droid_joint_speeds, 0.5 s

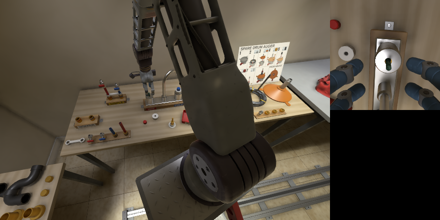R joints 1 43 106 0 31 10, 749 -15 166, -1 0 -100, 98 -20 -1, 54, tips 18 -35 146, 18 35 146, -18 34 146, -18 -35 147. Torso joints 538. Base. Head -28 54. Camera 199 156 721, 53 -27 -81, -46 -89 0

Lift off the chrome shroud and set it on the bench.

[0.00, 0.26, -0.07, -0.02, -0.20, 0.15, 0.57, 0.000, 0.000, 0.000, 0.000, 0.000, 0.000, 0.000, 0.000, 0.000, 0.000, 0.000, 0.000, 0.000, 0.000, 0.000, 0.000, 0.00, 0.00]
